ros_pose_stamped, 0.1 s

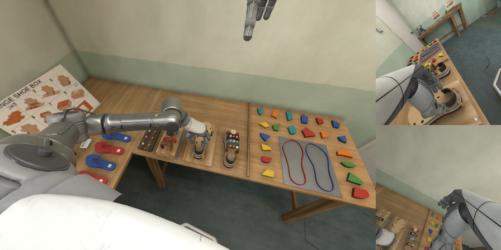R 546 70 623, 0 0 -100, 100 0 0, 104, tips 9 -10 133, 25 112 135, 7 113 135, -11 113 131. L 515 160 106, 1 0 -100, -32 95 0, 35, tips 14 -25 134, 25 -77 136, 7 -77 135, -11 -44 71. Base. Head 24 52. Camera 125 33 762, 56 25 -79, 41 -91 0
right_pose: {position: {x: 0.5457, y: 0.0695, z: 0.6226}, orientation: {x: -0.707, y: -0.707, z: 0.002, w: 0.000}}
right_gripper: {position: 0.1037}
right_thumb: {thumb_x: 0.0088, thumb_y: -0.0100, thumb_z: 0.1331}
right_index: {index_x: 0.0249, index_y: 0.1122, index_z: 0.1349}
right_middle: {middle_x: 0.0065, middle_y: 0.1127, middle_z: 0.1353}
right_ring: {ring_x: -0.0114, ring_y: 0.1131, ring_z: 0.1313}
left_pose: {position: {x: 0.5151, y: 0.1601, z: 0.1058}, orientation: {x: -0.161, y: 0.987, z: -0.002, w: 0.003}}
left_gripper: {position: 0.0352}
left_thumb: {thumb_x: 0.0144, thumb_y: -0.0255, thumb_z: 0.1342}
left_index: {index_x: 0.0252, index_y: -0.0767, index_z: 0.1356}
left_middle: {middle_x: 0.0070, middle_y: -0.0772, middle_z: 0.1355}
left_ring: {ring_x: -0.0109, ring_y: -0.0439, ring_z: 0.0708}
base: {forward: 0.0000, left: 0.0000, turn_left: 0.000}
head: {pan: 0.422, tilt: 0.902}

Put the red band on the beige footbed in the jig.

right_pose: {position: {x: 0.5454, y: 0.0699, z: 0.6226}, orientation: {x: -0.707, y: -0.707, z: 0.002, w: 0.001}}
left_pose: {position: {x: 0.5144, y: 0.1778, z: 0.1056}, orientation: {x: -0.238, y: 0.971, z: -0.005, w: 0.008}}
left_gripper: {position: 0.0237}
left_thumb: {thumb_x: 0.0149, thumb_y: -0.0299, thumb_z: 0.1327}
left_index: {index_x: 0.0252, index_y: -0.0727, index_z: 0.1354}
left_middle: {middle_x: 0.0070, middle_y: -0.0736, middle_z: 0.1345}
left_ring: {ring_x: -0.0109, ring_y: -0.0438, ring_z: 0.0705}
base: {forward: 0.0001, left: 0.0000, turn_left: 0.000}
